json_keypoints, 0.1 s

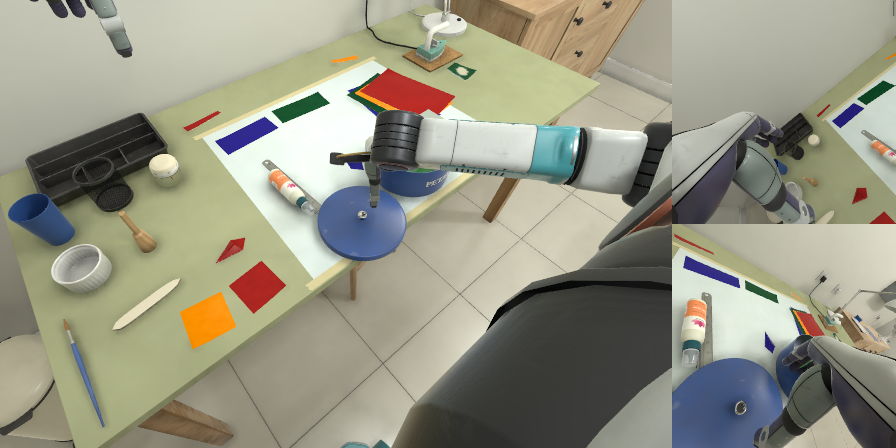R 423 -410 119, 0 0 -100, 76 -66 1, 89, tips 15 -9 122, 21 94 121, 4 94 122, -12 96 119, -28 95 102. L 547 -97 470, 0 0 -100, -100 0 0, 93, tips 15 10 122, 21 -103 119, 4 -105 123, -13 -106 119, -28 -102 98. Camera 93 -46 639, 45 -37 -81, -63 -78 0
{"right": {"points": [422.5, -409.3, 239.1, 381.9, -374.3, 118.8, 463.8, -445.4, 119.4], "thumb": [14.9, -9.4, 121.6], "index": [21.2, 94.1, 121.3], "middle": [3.9, 94.2, 122.5], "ring": [-12.4, 95.8, 119.5], "little": [-27.8, 94.9, 101.6]}, "left": {"points": [547.6, -96.7, 589.7, 490.9, -96.7, 469.8, 604.0, -96.7, 469.6], "thumb": [15.0, 9.7, 122.0], "index": [21.2, -103.4, 119.0], "middle": [4.0, -105.0, 122.9], "ring": [-12.5, -105.6, 119.4], "little": [-28.4, -101.5, 98.4]}}

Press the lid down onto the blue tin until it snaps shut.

{"right": {"points": [416.0, -383.6, 207.6, 380.6, -353.0, 87.6, 451.5, -414.3, 87.6], "thumb": [14.9, 0.6, 122.6], "index": [21.2, 92.1, 122.3], "middle": [3.9, 83.2, 123.5], "ring": [-12.4, 85.9, 119.5], "little": [-28.2, 95.2, 102.0]}, "left": {"points": [547.8, -96.8, 589.7, 491.1, -96.8, 469.8, 604.2, -96.8, 469.6]}}
